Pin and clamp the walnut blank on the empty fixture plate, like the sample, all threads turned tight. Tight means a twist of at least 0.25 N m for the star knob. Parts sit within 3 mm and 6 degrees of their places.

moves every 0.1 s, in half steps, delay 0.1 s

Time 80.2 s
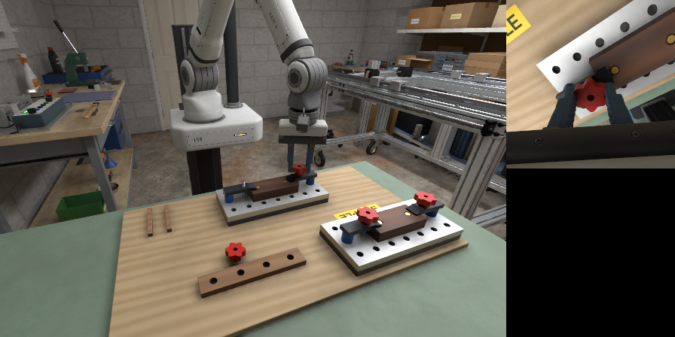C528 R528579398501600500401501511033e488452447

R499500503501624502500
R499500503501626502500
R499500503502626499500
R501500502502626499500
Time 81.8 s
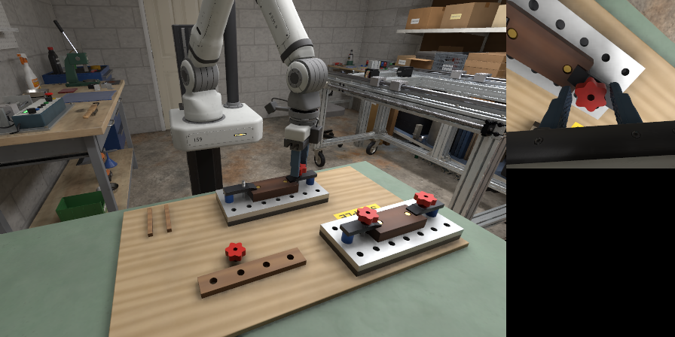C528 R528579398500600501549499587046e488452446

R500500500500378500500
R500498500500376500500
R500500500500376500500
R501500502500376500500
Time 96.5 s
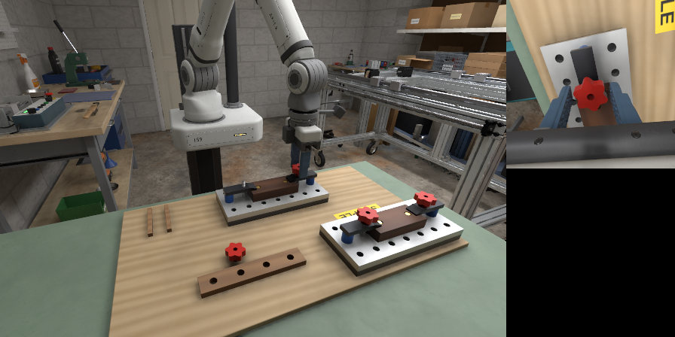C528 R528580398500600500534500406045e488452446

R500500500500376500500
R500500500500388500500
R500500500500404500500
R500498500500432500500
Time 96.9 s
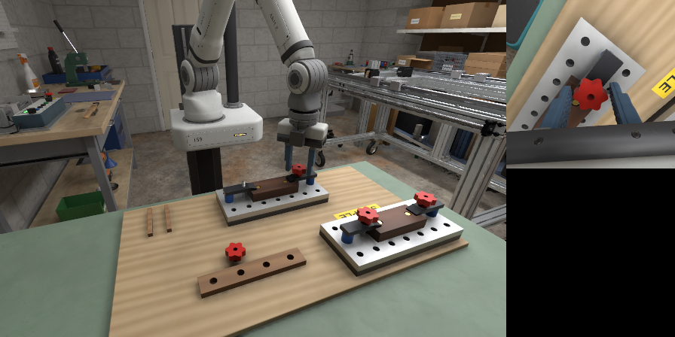C528 R528580398500600500589500454045e488452446

R498498501500460500460
R500500500500482500460
R500500500500494500460
R500500500500500500464
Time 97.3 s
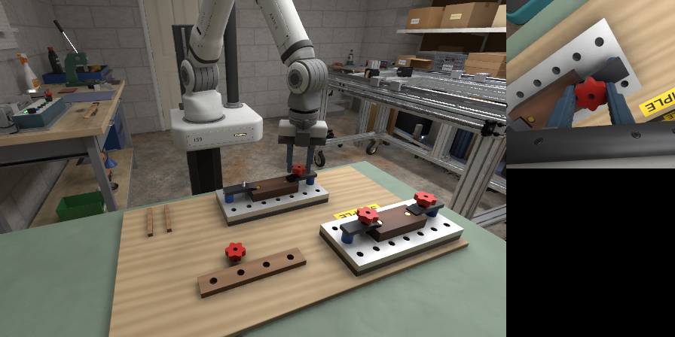C528 R528580398500600500599500487034e488452446

hold
hold
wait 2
R498500501500546500500
R498500501500594500500
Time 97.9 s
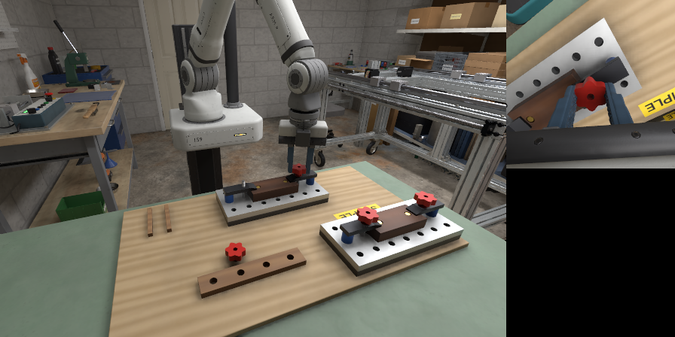C528 R528580398500600500599500485033e488452446

R498500501500618500500
R498500501500618500500
R498500501500618500500
R500500500500618500500
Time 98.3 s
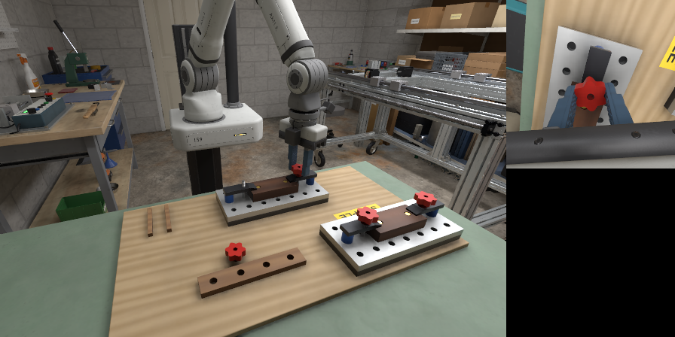C528 R528580398500600500565500424033e488452446

R500500500500618500500
R500500500498618501500
R500500500498618501500
R500500500500618500500
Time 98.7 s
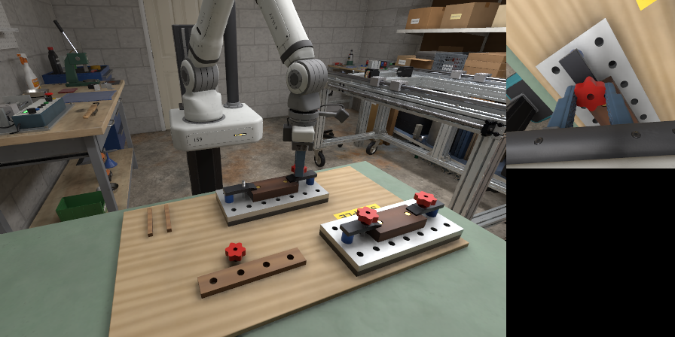C528 R528580398500600501487501401033e488452446

R500500500501618502500
R500500500501618502500
R500500500501618502500
R500500500501618502500
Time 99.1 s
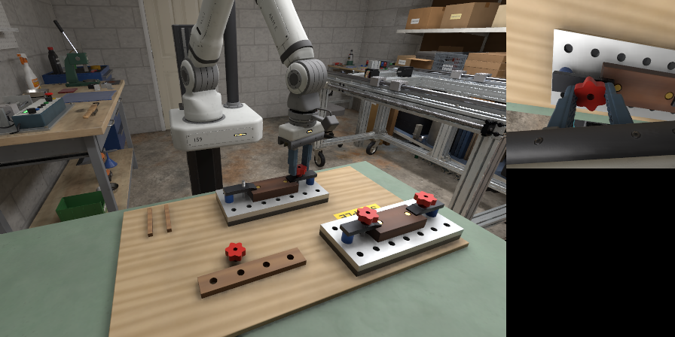C528 R528580398501600500412501452033e488452446

R498500501501620502500
R498500501501614502500
R498500501501590502500
R498500501501562502500
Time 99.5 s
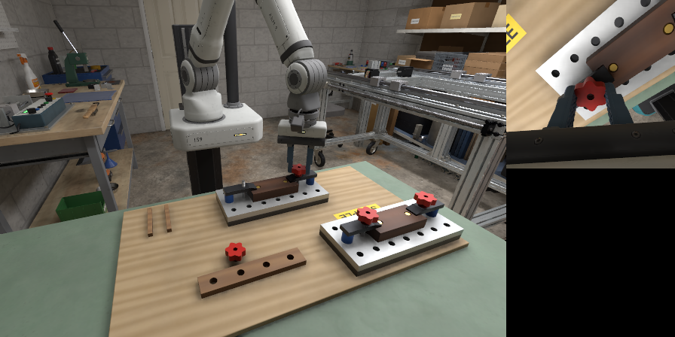C528 R528580398501600500405501530033e488452446

R498500501501548502500
R498500501501544502500
R498500501501544502500
R498500501503544501500
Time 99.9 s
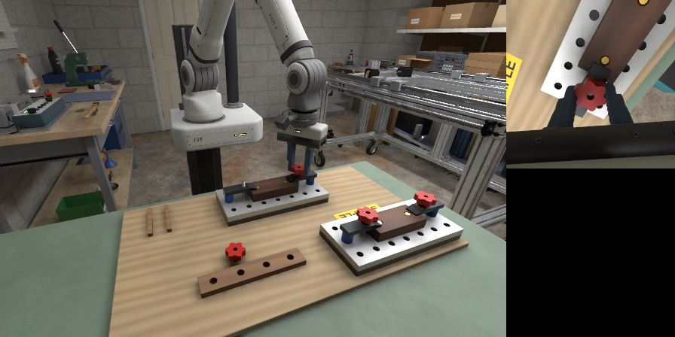C528 R528580398501600500420501561033e488452446

R498500501503546501500
R498500501501546502500
R498500501501546502500
R498500501501542502500
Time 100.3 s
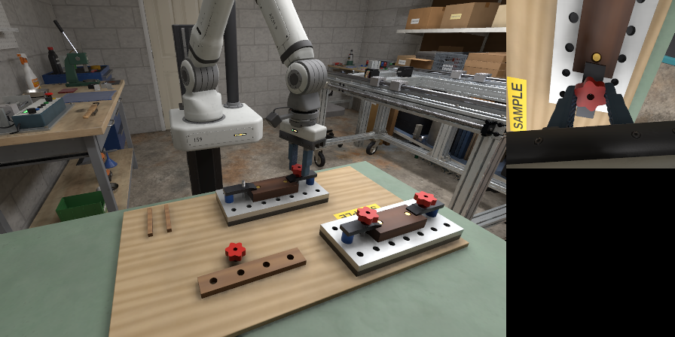C528 R528580398501600500440501580033e488452446

R498500501503530501500
hold
hold
R498500501501502502512
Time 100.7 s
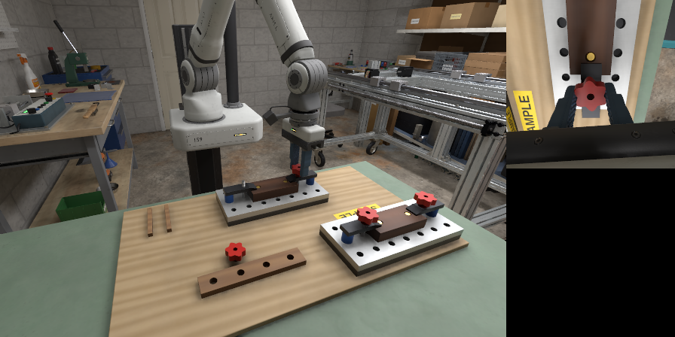C528 R528580398500600500456500590033e488452446

hold
hold
R500500500502502499500
R500494500502500499504
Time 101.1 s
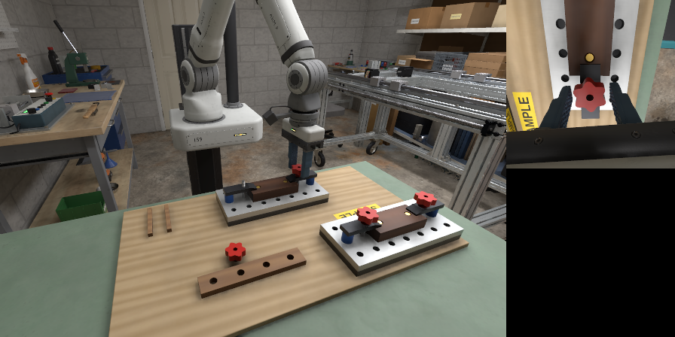C528 R528580398500600500457500590045e488452446

R498470494500494500500
R491446484500484500500
R471448456500462500500
R447468424500442500500
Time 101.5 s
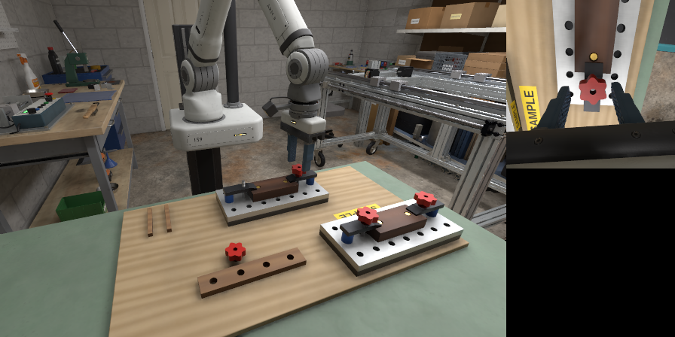C528 R527573396500600501450500587049e486450448

R437488405500430500500
R434496402500428500500
R434498402500428500500
R434500402500428500500
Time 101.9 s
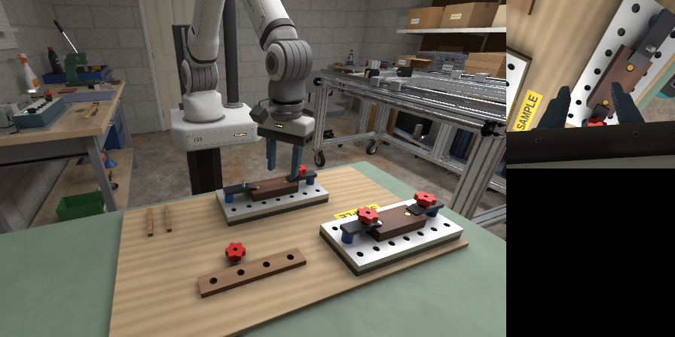C528 R514570377500600501415500553049e480452441

R435502399500428500500
R434502402498428501500
R434506404498428501500
R438516407500428500500
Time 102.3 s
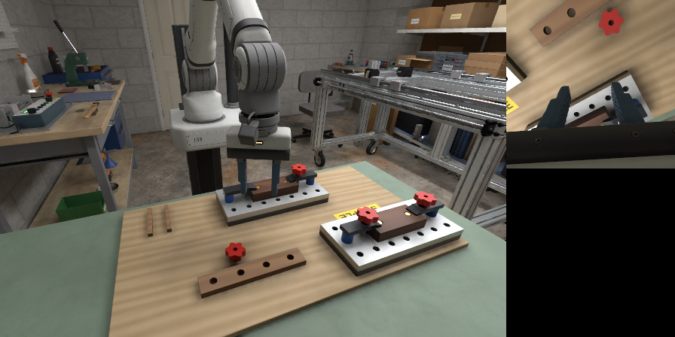C528 R500570357500600500400500505049e474458430

R452550425500428500500
R465580447500430500500
R483586475498446501500
R492570490498464501500
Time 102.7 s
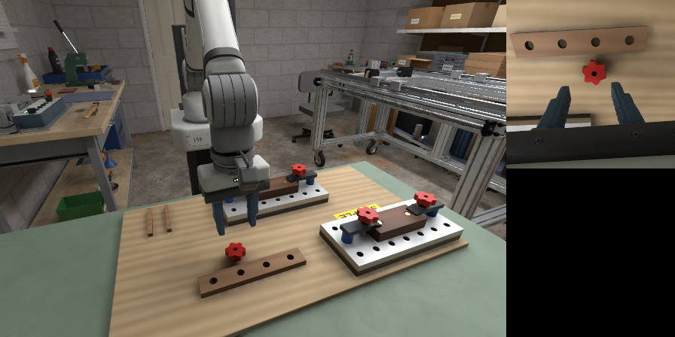C528 R491582343500600501410501457049e470470418

R500538500497482499500
R501514502
hold
R500498500
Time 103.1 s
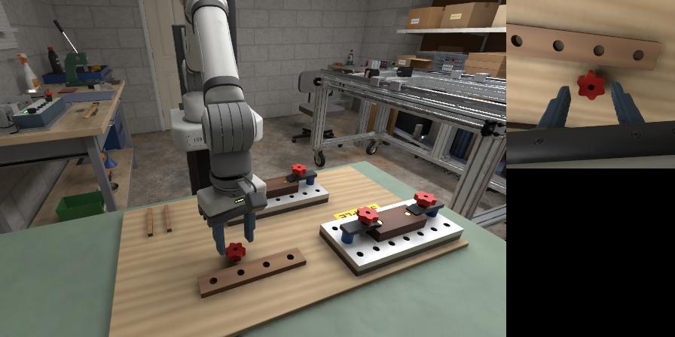C528 R491589342500600500415500447049e471475414

R500500500
R500512500500504500500
R498524501500506500500
R500528500
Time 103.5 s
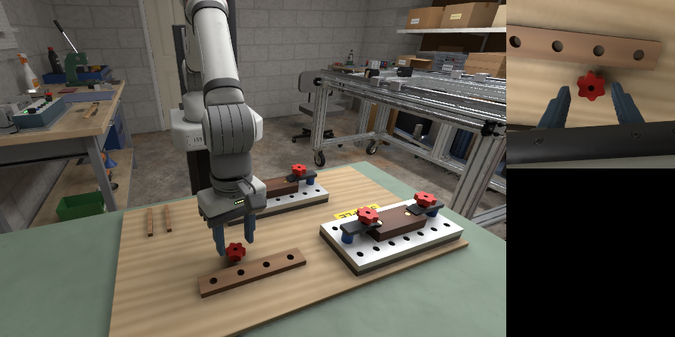C528 R491590342500600500415500448049e471475414

R500524500500502500460
R500514500500500500460
R500506500500500500460
R500500500500500500460
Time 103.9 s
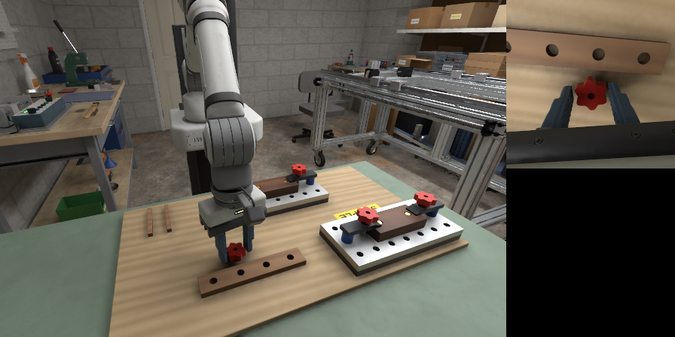C528 R491595342500600500414500449043e471478412

R500498500500500500466
hold
R500496500500498500500
R499478503500482500500
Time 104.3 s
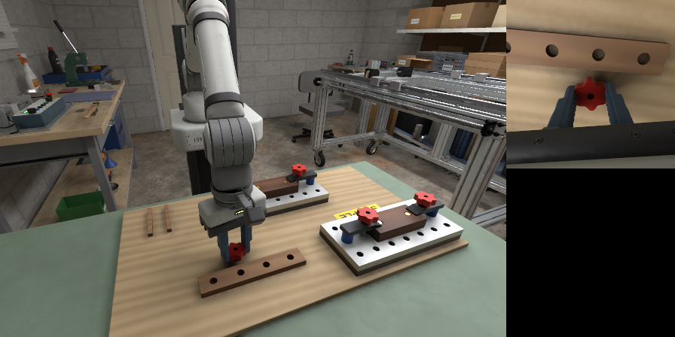C528 R491595342500600500414500449033e471478412

R499458503500462500500
R500442506500440500500
R500442511500426500500
R501442517500418500500
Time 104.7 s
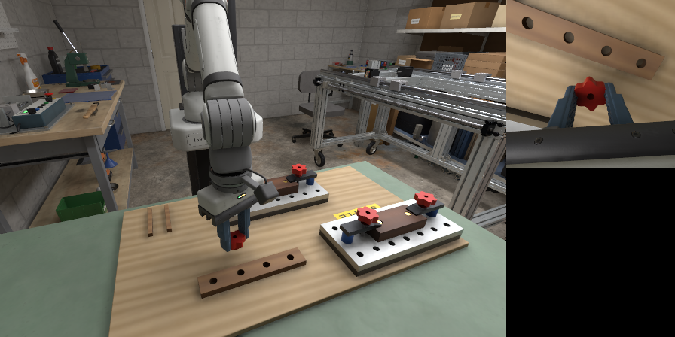C528 R491586343500600500434500425033e470474415

R500446526500418500500
R501450534500418500500
R502458540501418502500
R502466547501416502500
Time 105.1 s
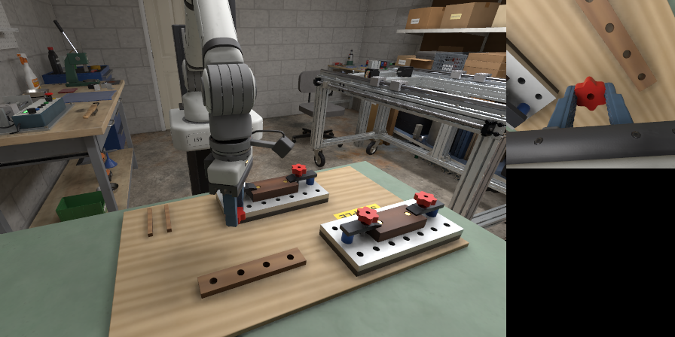C528 R491576349500600500486500401033e469465421

R502474553502416499500
R504482557502418499500
R503488559502418499500
R503494559500418500500
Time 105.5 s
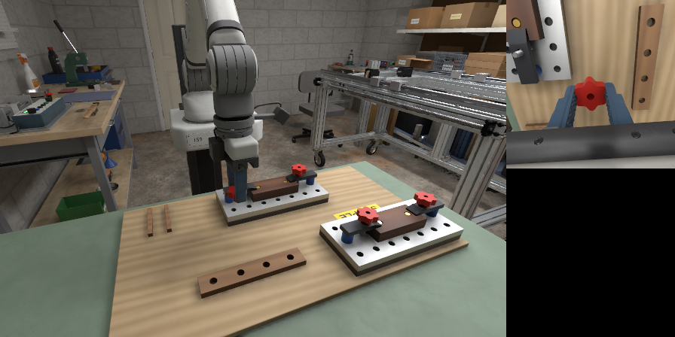C528 R492571359500600500543500410033e469457429

R503498559500418500500
R504500561500416500500
R504502561502416499500
R503502559502418499500
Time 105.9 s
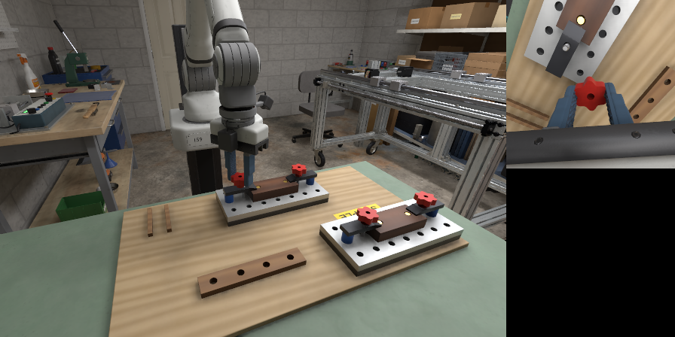C528 R492570372500600500586500450033e469451437

R502504558500420500500
R504510550500426500500
R502512540500440500500
R500510522502464499500
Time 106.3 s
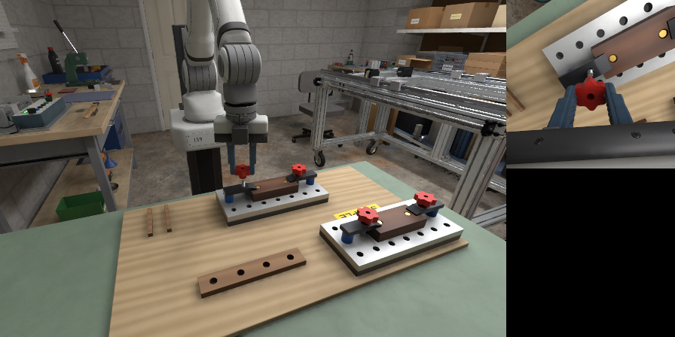C528 R493572383500600500600500502033e469447443

hold
hold
hold
R500500500
R500504500
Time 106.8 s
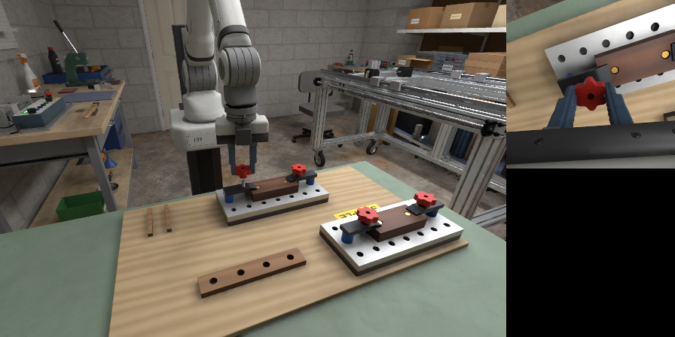C528 R493573385500600501599500512033e469447444

R500508500
R500512500
R500512500
R500512500
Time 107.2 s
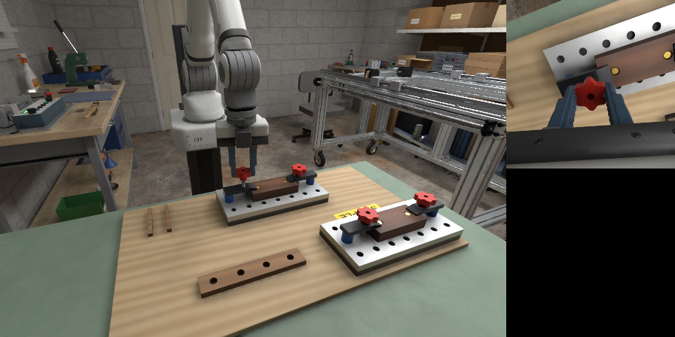C528 R493575384500600501599500512033e469447443

R500510500
R500510500
R500512500
R500512500
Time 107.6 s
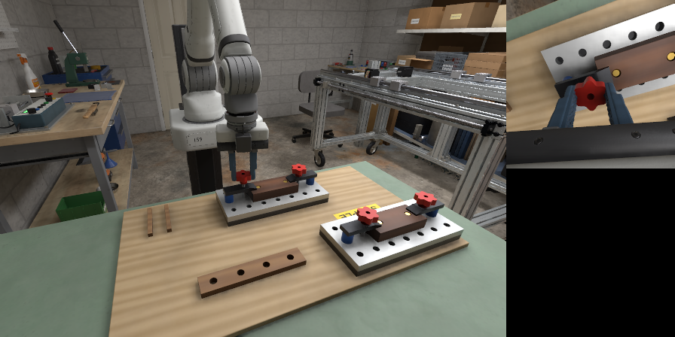C528 R493577384500600501599500512033e470449441

R500508500
R500504500
hold
hold
R500504500500544500500
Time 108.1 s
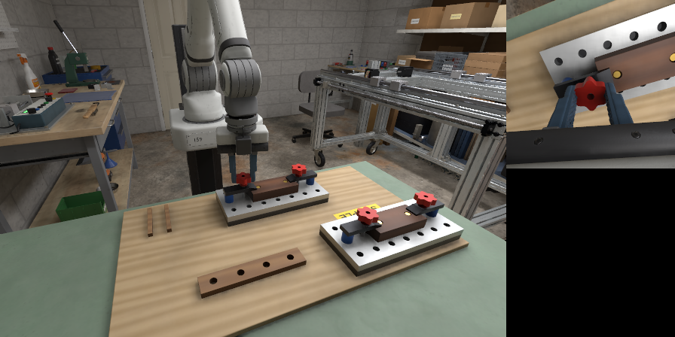C528 R493578384500600500599500512033e470449440

R500504500500590500500
R500504500500618500500
R500504500500624500500
R500504500500626500500
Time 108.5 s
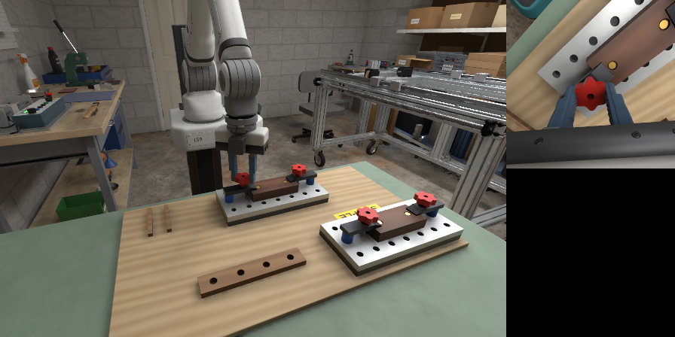C528 R493578384500600500593500463033e470449441

R500504500501628502500
R500504500501628502500
R500504500501628502500
R500504500501628502500
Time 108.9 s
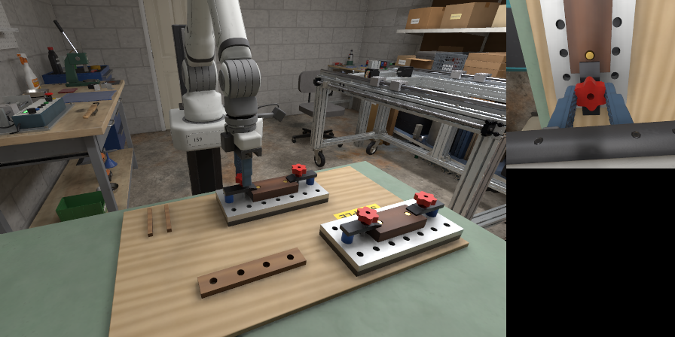C528 R493578384501600500529500404033e470449441

R500504500501628502500
R500504500501628502500
R500504500501628502500
R501504502501628502500
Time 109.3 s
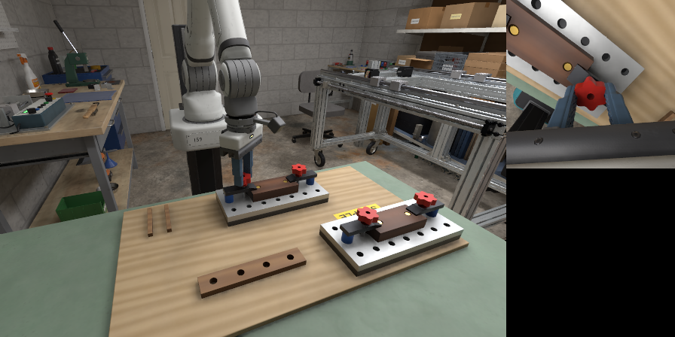C528 R493578384501600500444500417033e470449441

R501504502501628502500
R501504502503628501500
R501504502502628499500
R501504502500628500500
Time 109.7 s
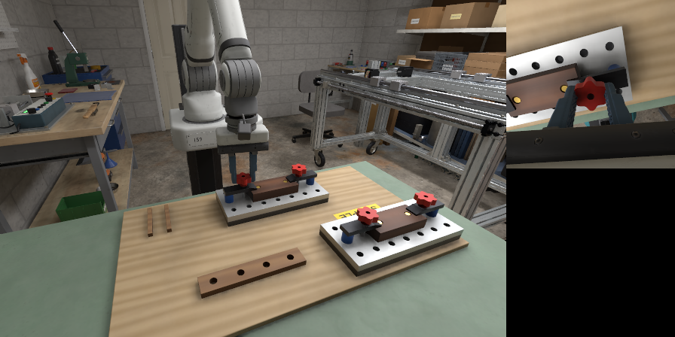C528 R493578384500600500400500492033e470449441

R501504502502628499500
R501504502502628499500
R501504502500628500500
R501504502500628500500
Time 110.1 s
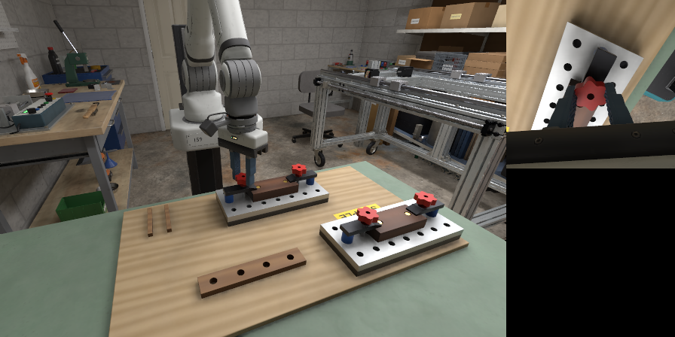C528 R493578384500600500424500565033e470449441

R501504502500628500500
R501504502500628500500
R501504502500626500500
R501504502500616500500
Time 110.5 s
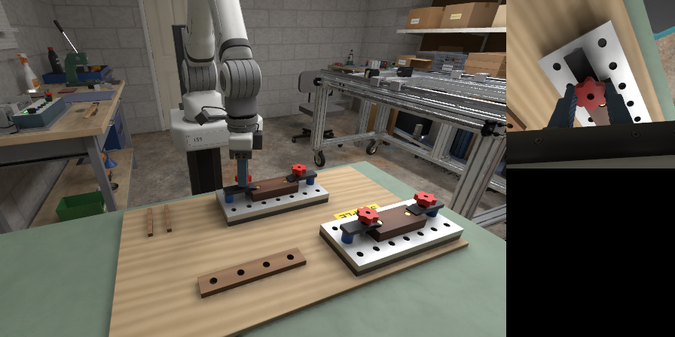C528 R493579384500600500514500599033e470449441

R500504500500600500500
R500502500500572500500
R500504500500542500512
R500502500500520500500
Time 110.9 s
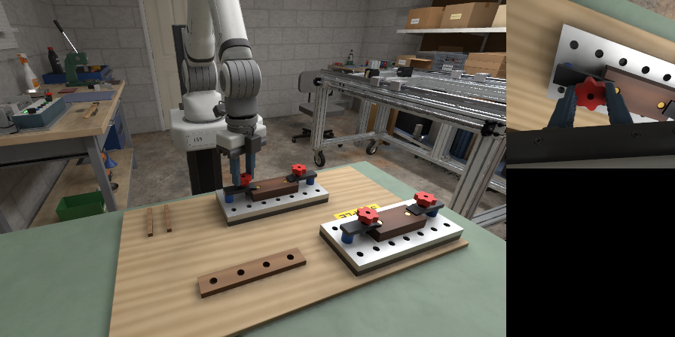C528 R493579384500600500574500567033e470449440

hold
hold
hold
hold
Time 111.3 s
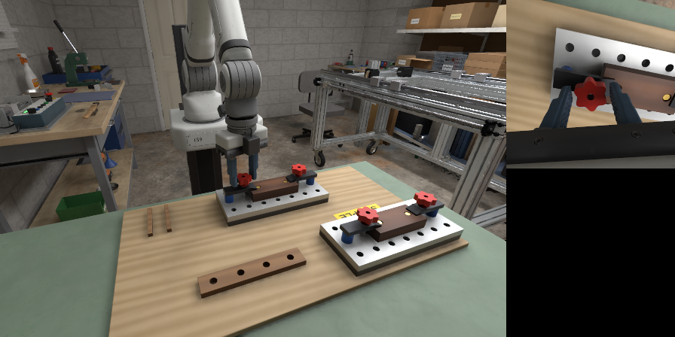C528 R493579384500600500580500560045e470449440

R500500500500492500500
R500500500500456500500
R500500500500414500500
R501500502500388500500
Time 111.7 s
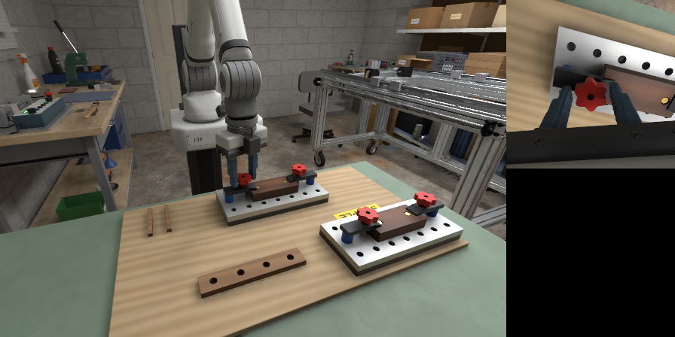C528 R493579384500600500572500569045e470449440

R501500502500380500500
R500500500500376500500
R500500500502374499500
R500500500502376499500
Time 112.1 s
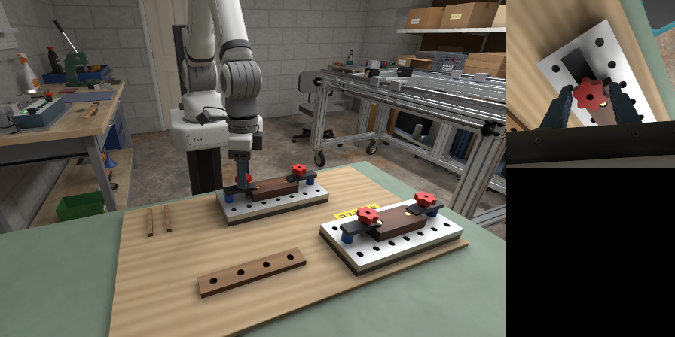C528 R493579385500600500509500600045e471449440

R500500500500376500500
R498500501500376500500
R498498501500374500500
R500498500502374499500
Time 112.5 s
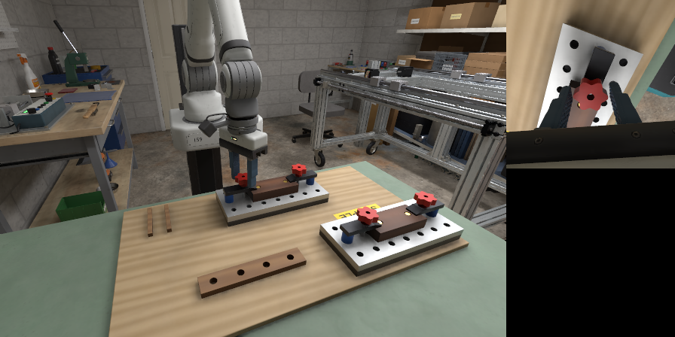C528 R493579385500600500422500562045e471449440

R500500500502376499500
R500500500500376500500
R500500500500376500500
R500500500500376500500
